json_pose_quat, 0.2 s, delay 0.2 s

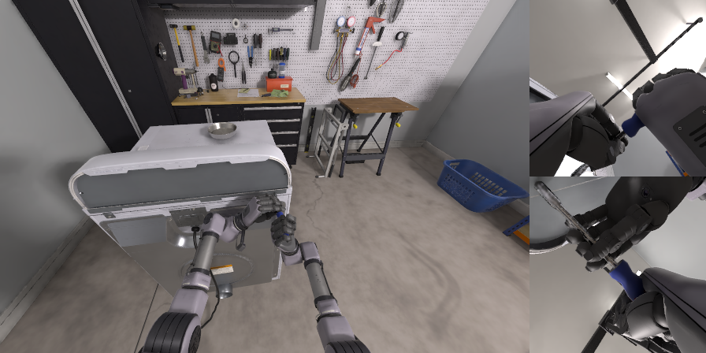R 559 -88 965, -6 -44 90, -3 90 43, 0, tips 19 63 109, 22 41 66, 5 37 64, -11 36 63, -27 38 57. L 638 -57 905, 18 -98 -3, -1 3 -100, 0, tips 14 -47 121, 21 -51 125, 5 -46 124, -11 -48 122, -30 -56 109. Base. Head 0 40. Camera 244 0 1385, 76 0 -64, 0 -100 0
{"right": {"position": [0.559, -0.088, 0.965], "rotation": [0.974, 0.223, -0.033, 0.009], "gripper": 0.000, "thumb": [0.019, 0.063, 0.109], "index": [0.022, 0.041, 0.066], "middle": [0.005, 0.037, 0.064], "ring": [-0.011, 0.036, 0.063], "little": [-0.027, 0.038, 0.057]}, "left": {"position": [0.638, -0.057, 0.905], "rotation": [0.061, -0.064, 0.715, -0.693], "gripper": 0.000, "thumb": [0.014, -0.047, 0.121], "index": [0.021, -0.051, 0.125], "middle": [0.005, -0.046, 0.124], "ring": [-0.011, -0.048, 0.122], "little": [-0.030, -0.056, 0.109]}, "base": [0.000, 0.000, 0.000], "head": [0.001, 0.698]}

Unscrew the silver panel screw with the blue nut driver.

{"right": {"position": [0.556, -0.057, 0.975], "rotation": [0.995, -0.039, -0.097, 0.005], "thumb": [0.025, 0.083, 0.092], "index": [0.021, 0.042, 0.060], "middle": [0.005, 0.039, 0.059], "ring": [-0.012, 0.040, 0.061], "little": [-0.028, 0.039, 0.057]}, "left": {"position": [0.641, -0.049, 0.906], "rotation": [0.065, -0.066, 0.715, -0.693], "thumb": [0.021, -0.082, 0.099], "index": [0.019, -0.028, 0.112], "middle": [0.005, -0.038, 0.118], "ring": [-0.011, -0.041, 0.119], "little": [-0.031, -0.056, 0.108]}}
